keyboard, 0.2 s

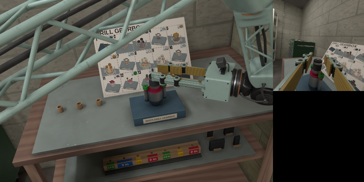R 43 439 744, -91 0 42, 42 0 91, 50. Camera 637, -6 56 82, 99 11 0

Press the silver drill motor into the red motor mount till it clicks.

> d17 r40 s7 z20
